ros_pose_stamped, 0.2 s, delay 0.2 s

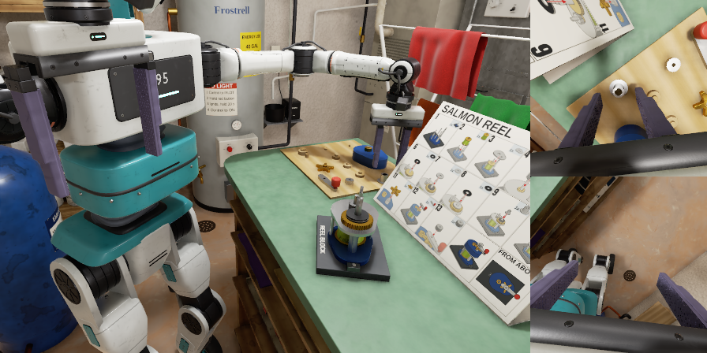R 297 -226 290, 0 0 -100, 0 -100 0, 128. L 504 488 68, 0 0 -100, -92 -40 0, 54. Base. Camera 670 -462 476, -46 76 -45, 85 52 1
right_pose: {position: {x: 0.2968, y: -0.2257, z: 0.2903}, orientation: {x: -1.000, y: 0.000, z: 0.000, w: 0.000}}
right_gripper: {position: 0.1280}
left_pose: {position: {x: 0.5036, y: 0.4875, z: 0.0683}, orientation: {x: 0.836, y: -0.548, z: 0.001, w: 0.002}}
left_gripper: {position: 0.0538}
base: {forward: 0.0000, left: 0.0000, turn_left: 0.000}

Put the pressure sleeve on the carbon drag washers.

right_pose: {position: {x: 0.2968, y: -0.2257, z: 0.2902}, orientation: {x: -1.000, y: 0.000, z: 0.000, w: 0.000}}
left_pose: {position: {x: 0.5037, y: 0.4873, z: 0.0527}, orientation: {x: 0.836, y: -0.548, z: 0.002, w: -0.003}}
left_gripper: {position: 0.0419}
base: {forward: -0.0002, left: 0.0000, turn_left: 0.000}
